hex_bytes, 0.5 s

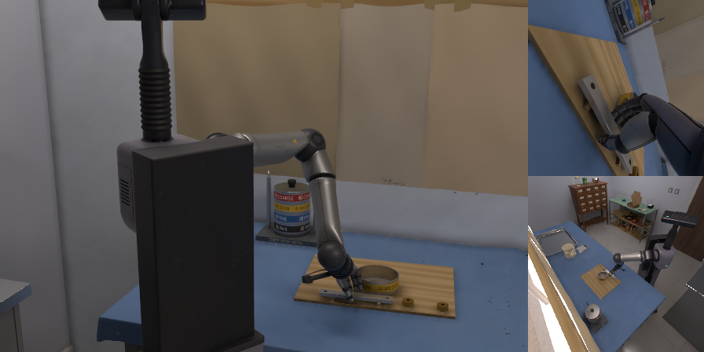R 232 774 1591, 33 94 6, 21 -14 97, 30, tips 12 18 105, 18 60 105, 3 60 105, -10 61 102. Base. Camera 800, 0 27 96, 100 0 0

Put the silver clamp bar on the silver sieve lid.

800800800800800800EB57FF8568008007B28018007B180080178D800800800800
